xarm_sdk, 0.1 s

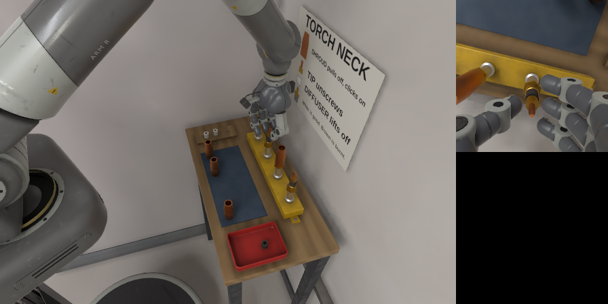R 665 -54 1009, -1 0 -100, 32 95 0, 24, tips 0 -24 175, 30 18 177, 0 23 178, -30 18 177. Base. Camera 126 -442 1611, 47 50 -73, 71 -71 -3
arm.set_servo_cartesian([664.5, -53.6, 1008.9, -179.8, -0.4, 161.4])
arm.set_gripper_position(132)
arm.move_thumb(0.0, -24.2, 175.4)
arm.move_index(30.3, 18.1, 177.1)
arm.move_middle(0.0, 22.7, 177.9)
arm.move_ring(-30.3, 18.0, 176.8)
base.move(0.0, 0.0, 0.0)

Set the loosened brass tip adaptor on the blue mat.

arm.set_servo_cartesian([664.6, -53.5, 1010.8, -179.8, -0.4, 134.4])
arm.set_gripper_position(135)
arm.move_thumb(0.0, -24.7, 175.4)
arm.move_index(30.3, 21.9, 178.3)
arm.move_middle(0.0, 23.4, 177.8)
arm.move_ring(-30.3, 21.8, 178.0)
base.move(0.2, 0.0, 0.0)
